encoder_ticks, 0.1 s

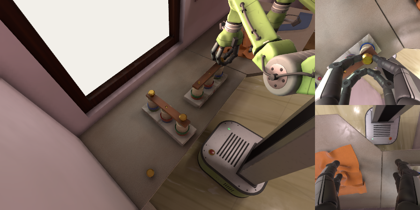R joints 2 -63 54 123 119 148 28, 233 -203 138, 0 0 -100, 0 100 0, 126, tips 18 -74 147, 18 74 147, -18 74 147, -18 -74 147. L joints -38 -51 86 72 128 137 -143, 314 15 134, 0 0 -100, -63 -78 0, 20, tips 19 17 145, 18 -19 145, -18 -4 145, -18 5 145. Torso joints 765. Base. Camera 111 602 603, 45 -37 -81, -72 -69 -9
2068,1326,2659,3442,3408,3737,2363,126,18,-74,147,18,74,147,-18,74,147,-18,-74,147,1617,1463,3030,2871,3507,3607,424,20,19,17,145,18,-19,145,-18,-4,145,-18,5,145,765,0,0,2048

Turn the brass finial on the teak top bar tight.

2067,1326,2658,3443,3408,3736,2364,126,18,-74,147,18,74,147,-18,74,147,-18,-74,147,1618,1459,3032,2875,3508,3608,420,9,19,18,145,18,-19,146,-18,-4,146,-18,5,146,765,0,0,2048
